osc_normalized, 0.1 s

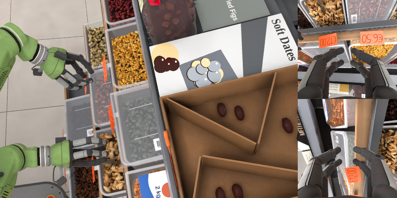R 442 30 1109, 99 0 -16, -16 1 -99, 30, tips 18 -23 147, 18 23 146, -18 22 147, -18 -23 146. L 416 256 1177, 73 -12 -67, 16 99 0, 16, tips 18 17 147, 18 -16 146, -18 -16 147, -18 16 147. Camera 449 -333 2070, 15 47 -87, 98 -17 8

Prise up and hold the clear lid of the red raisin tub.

[0.000, 0.000, 0.000, 0.000, 0.000, 0.000, 0.53, 0.000, 0.000, 0.000, 0.000, 0.000, 0.000, 0.000, 0.000, 0.000, 0.000, 0.000, 0.000, 0.010, 0.074, -0.035, -0.058, 0.009, 0.013, 0.73, 0.000, 0.000, 0.000, 0.000, 0.000, 0.000, 0.000, 0.000, 0.000, 0.000, 0.000, 0.000]
